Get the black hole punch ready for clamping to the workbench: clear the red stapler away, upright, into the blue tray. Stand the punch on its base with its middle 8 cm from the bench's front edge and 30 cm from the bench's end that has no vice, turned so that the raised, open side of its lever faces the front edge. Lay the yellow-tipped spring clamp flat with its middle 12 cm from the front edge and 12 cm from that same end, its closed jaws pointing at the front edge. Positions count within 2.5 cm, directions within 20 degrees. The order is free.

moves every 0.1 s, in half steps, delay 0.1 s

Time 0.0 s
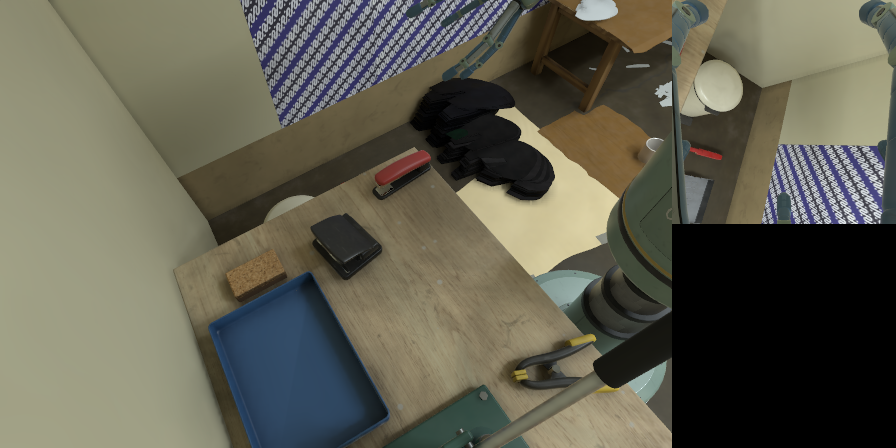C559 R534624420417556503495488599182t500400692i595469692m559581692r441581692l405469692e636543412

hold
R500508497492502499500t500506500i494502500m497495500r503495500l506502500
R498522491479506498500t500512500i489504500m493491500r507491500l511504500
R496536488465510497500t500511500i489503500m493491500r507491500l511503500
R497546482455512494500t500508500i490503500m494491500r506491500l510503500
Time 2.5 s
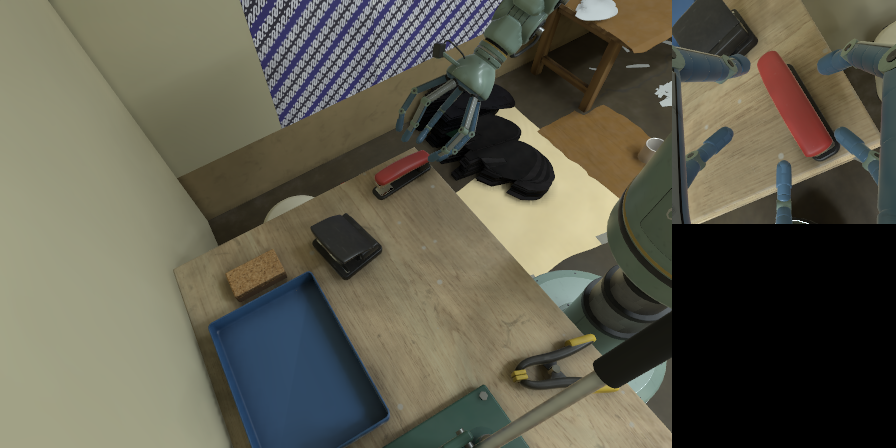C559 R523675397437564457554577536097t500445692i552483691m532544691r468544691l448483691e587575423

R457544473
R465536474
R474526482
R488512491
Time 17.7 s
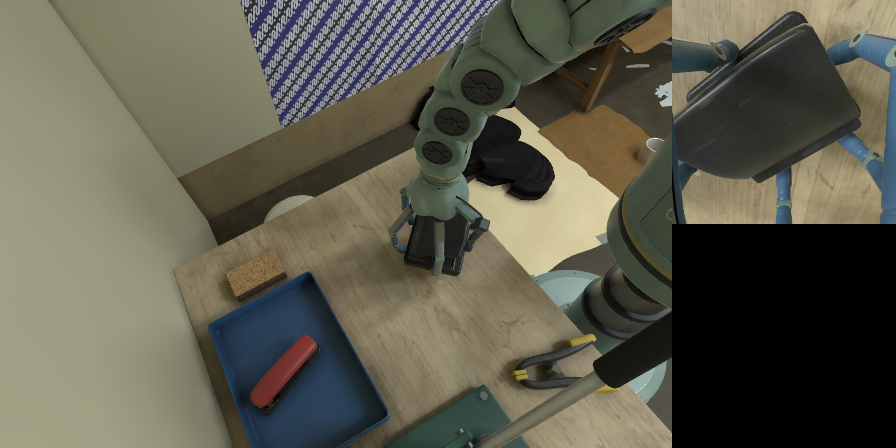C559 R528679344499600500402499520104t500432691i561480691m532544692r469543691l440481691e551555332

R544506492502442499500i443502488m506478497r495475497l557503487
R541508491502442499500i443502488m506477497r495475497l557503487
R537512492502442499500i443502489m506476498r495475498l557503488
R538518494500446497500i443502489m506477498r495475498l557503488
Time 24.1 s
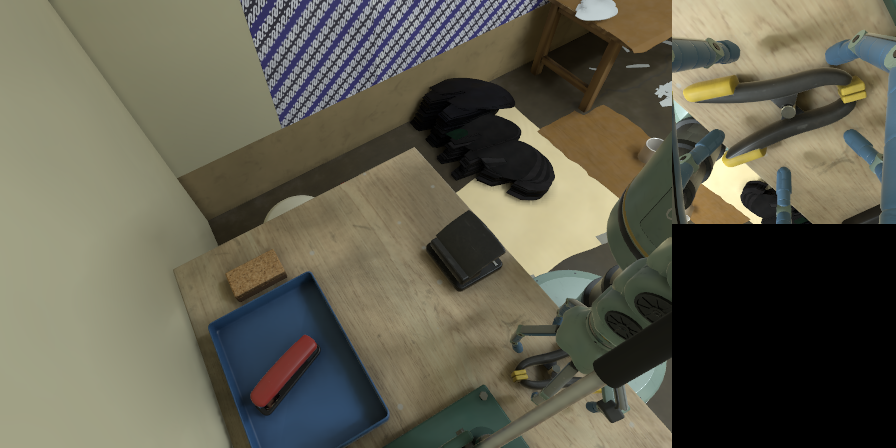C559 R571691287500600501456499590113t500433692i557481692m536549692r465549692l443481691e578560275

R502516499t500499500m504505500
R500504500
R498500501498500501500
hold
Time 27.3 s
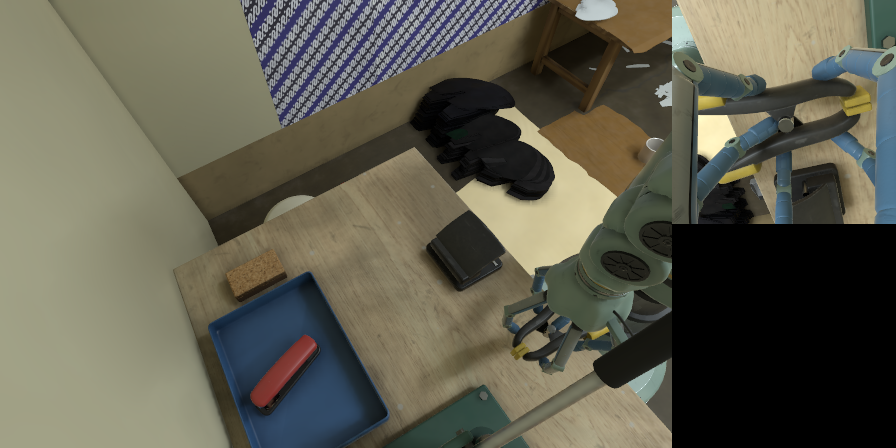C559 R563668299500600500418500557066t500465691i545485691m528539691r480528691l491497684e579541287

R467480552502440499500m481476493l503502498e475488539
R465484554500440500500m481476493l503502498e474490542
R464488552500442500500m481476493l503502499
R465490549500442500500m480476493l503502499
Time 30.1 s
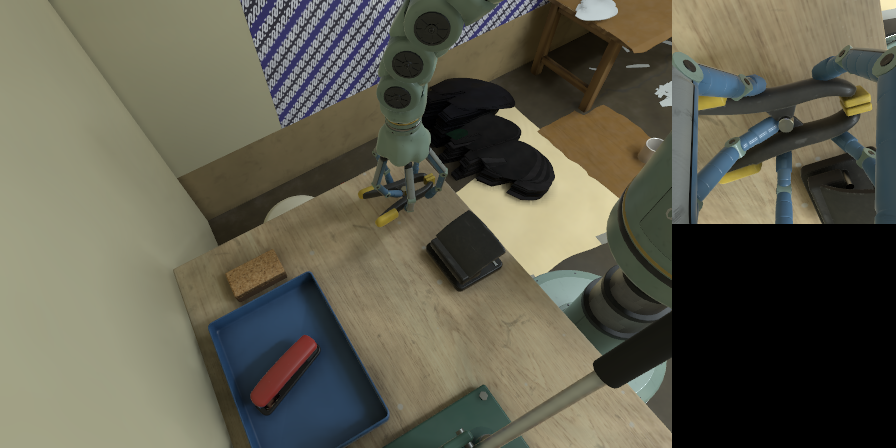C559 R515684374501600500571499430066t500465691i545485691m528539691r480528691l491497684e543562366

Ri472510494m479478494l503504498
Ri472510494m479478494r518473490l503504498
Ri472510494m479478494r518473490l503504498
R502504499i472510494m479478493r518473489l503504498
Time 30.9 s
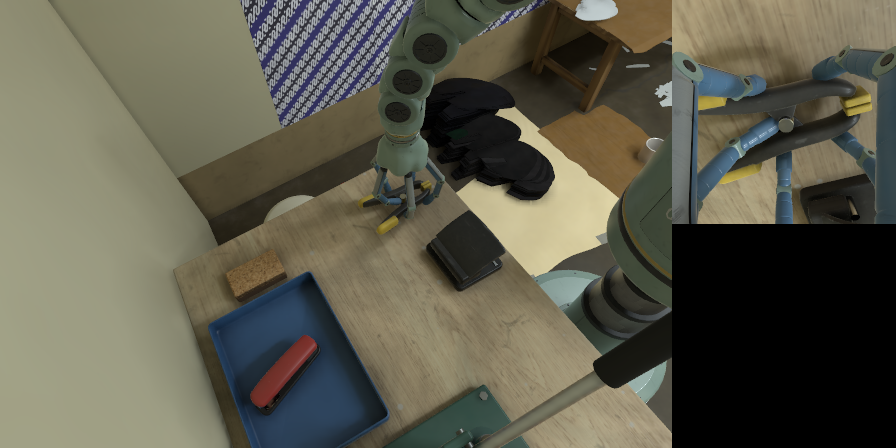C559 R515691374501600500572500431066t500465691i545485691m528539691r480528691l491497684e542568367

R497508500i473510494m479478493r518473489l503504498e504512505
R498502501i473510494m479478493r518473489l503504498
Ri473510494m479478493r518473489l503505498
Ri473510494m478478494r518473489l503505498
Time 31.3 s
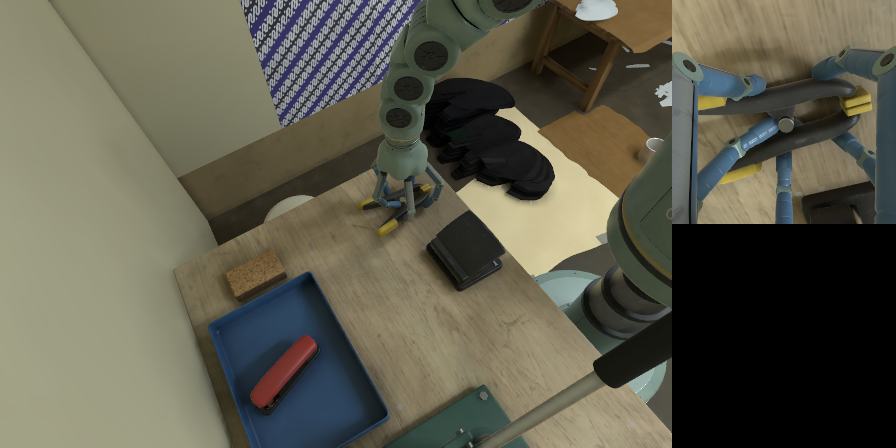C559 R515691374500600500572500431066t500465691i545485691m528539691r480528691l491497684e543569367

Rt500517495i479508496m484483496r514479493l503503499
R498502501t500506498i493503499m494494499r505493498l501501499
R499504498t500499500i501500500m500501500r500501500l499500500
Rt500499500i501500500m501501500r499501500
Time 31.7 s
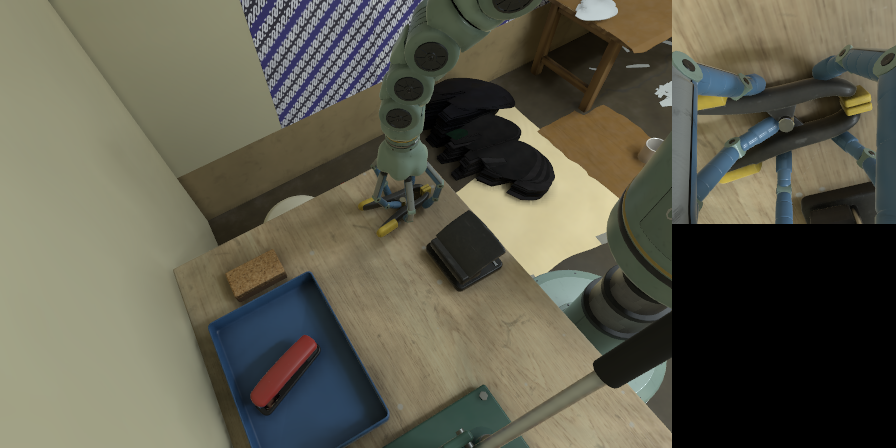C559 R514692374500600500572500431069t500463691i547485691m529540691r479529691l491497684e543570368

R500500500t500499500i501500500m501501500r499501500l498499500
Rt500498500i501500500m501501500r499501500l497499500
Rt500493500i505498500m503504500r496505500l491497502
Rt500488500i511496500m507509500r491512500l476492506
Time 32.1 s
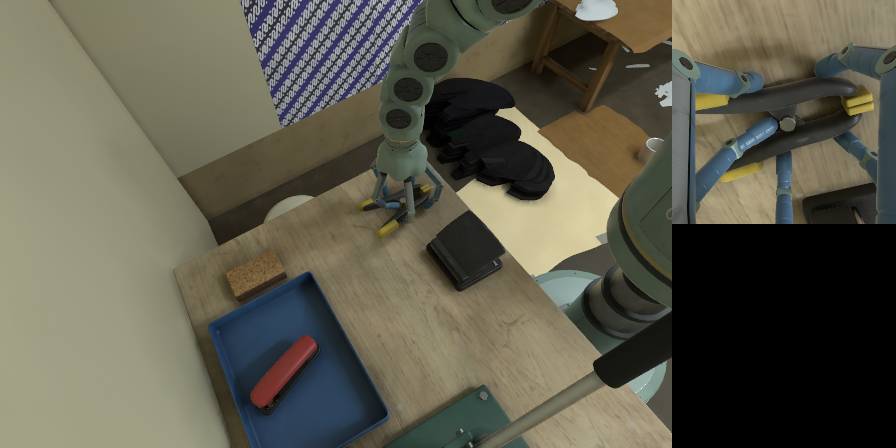C559 R514692374500600500572500431076t500459691i550484691m531543692r477532691l486496684e543570368

Rt500485500i516495500m509513500r490514500l465489506
Rt500487500r492511500l469490504
R500482500i504499500m503504500l481494502
R500454500i498501500m499499500l491497501
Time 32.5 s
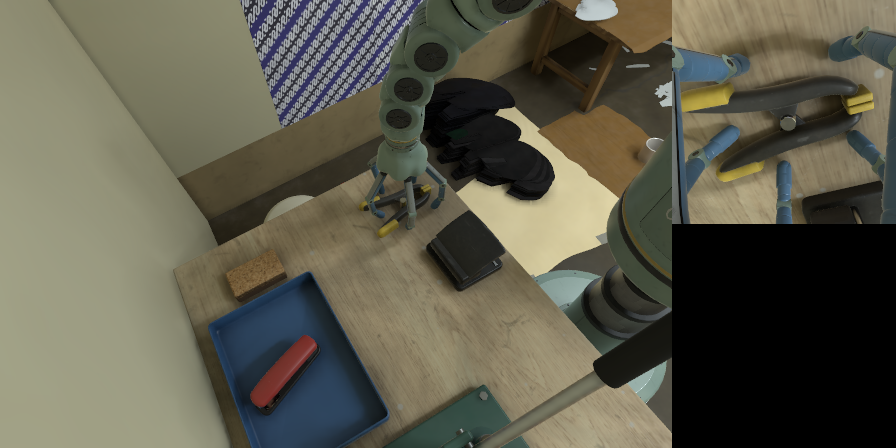C559 R514689374500600500572500431110t500442692i564479691m540555692r466546692l447483691e543568367

R502428503505500506500i496501500m498497500
R507414510515500516500i496501500m497496500
R513418518525500524500i496501500m497496500
R514430525532500529500i496501500m497496500
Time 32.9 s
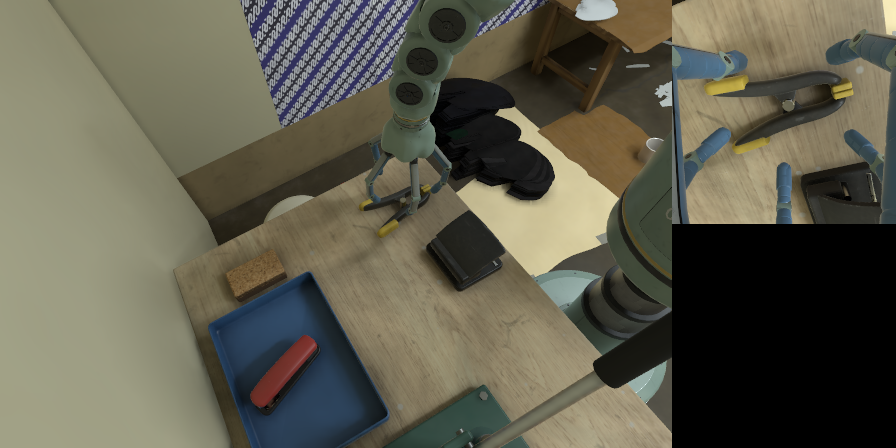C559 R515674377488599510571515432107t500442692i560481691m537551692r466547692l445482692e548551357

R514440532534502532500i496501500m498497500
R518446534538502534500i497501500m498498500
R520448533542502536500
R517456530542502536500
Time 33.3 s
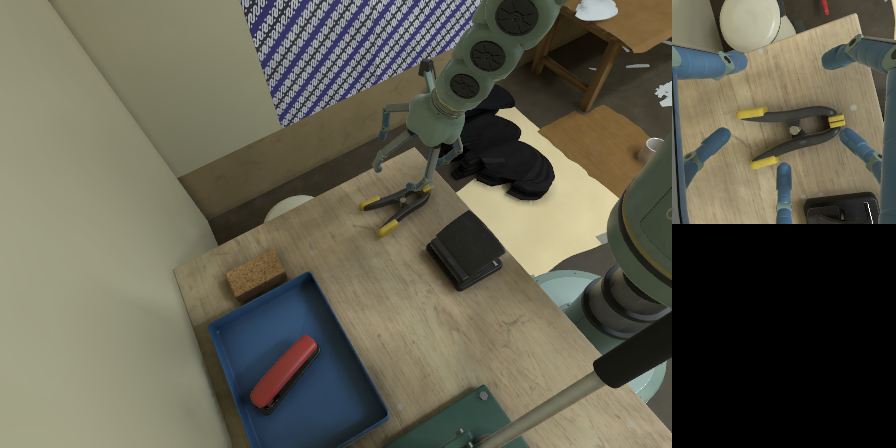C559 R517660386460584536561553441104t500442692i556482691m534547692r466547692l445482692e556543346

R514462529537502532500
R511472524530502527500
R507480520524502519500
R506490511516502511500
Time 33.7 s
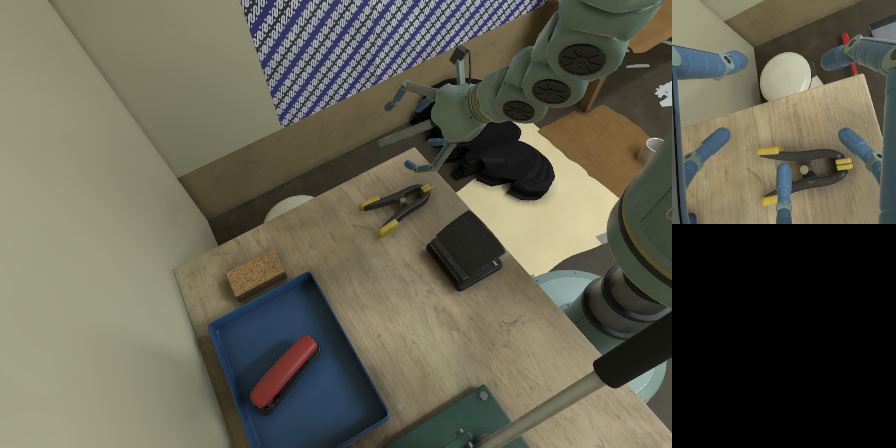C559 R518653391448570550550572452104t500442692i556482691m534547692r466547692l445482692e558548336

hold
Re512528436
hold
hold
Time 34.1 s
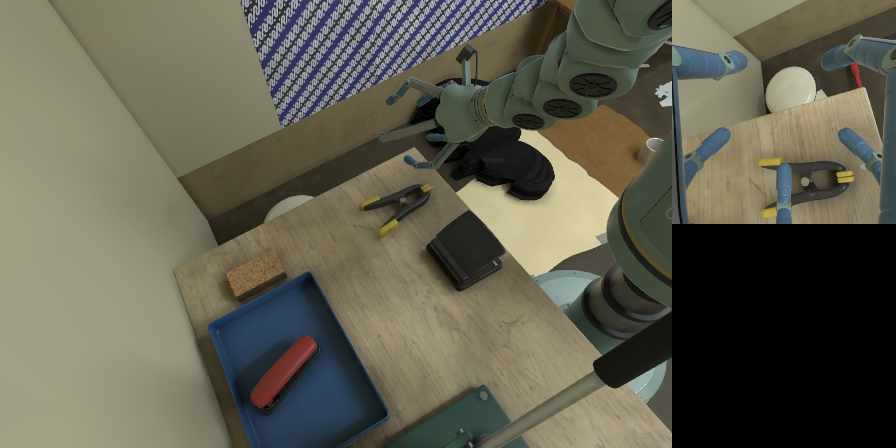C559 R518653391447567552549574454104t500442692i556482691m534547692r466547692l445482692e559553328

hold
hold
hold
hold
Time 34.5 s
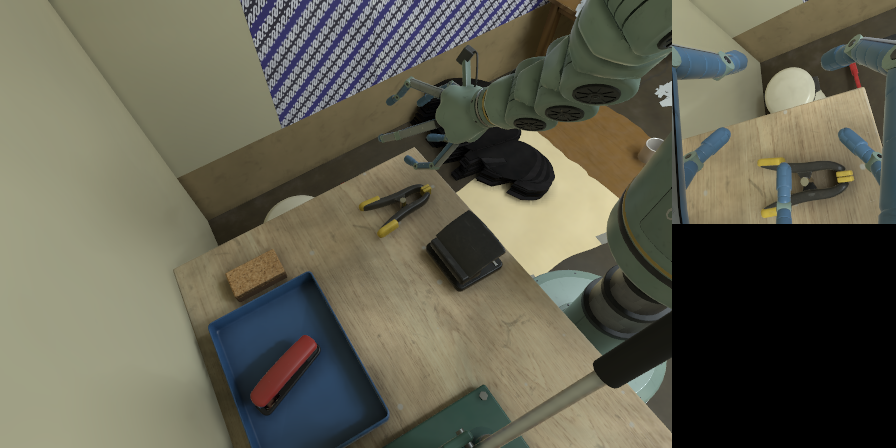C559 R518653392447567552549574454104t500442692i556482691m534547692r466547692l445482692e560553327

hold
hold
hold
hold
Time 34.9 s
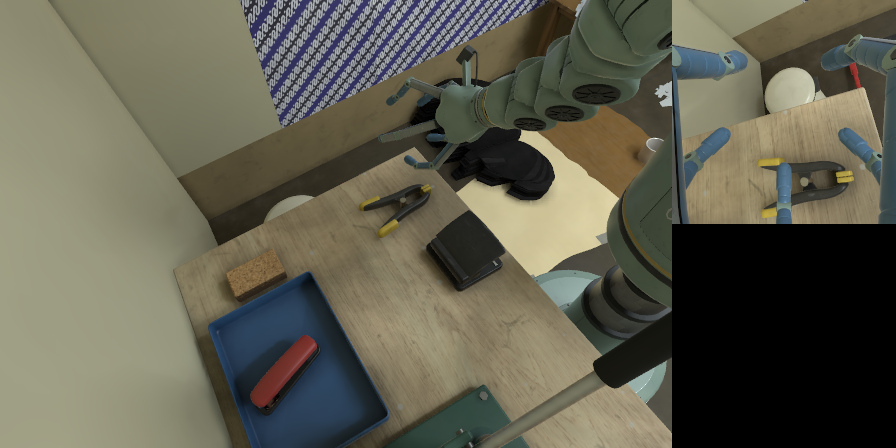C559 R518653392447567552549574454104t500442692i556482691m534547692r466547692l445482692e560553327

hold
hold
hold
hold
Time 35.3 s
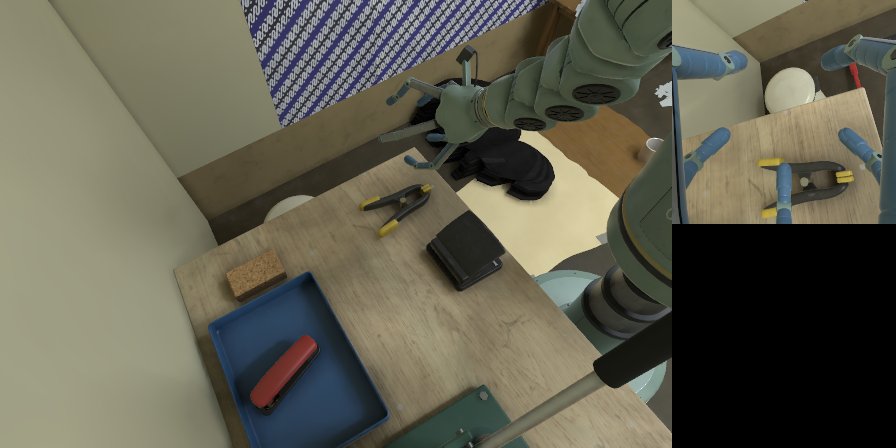C559 R518653392447567552549574454104t500442692i556482691m534547692r466547692l445482692e560553327

hold
hold
hold
hold
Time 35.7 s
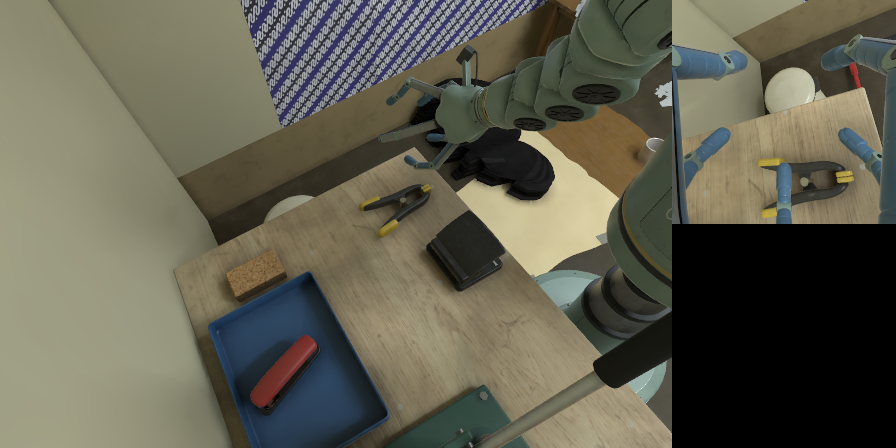C559 R518653392447567552549574454104t500442692i556482691m534547692r466547692l445482692e560553327

done
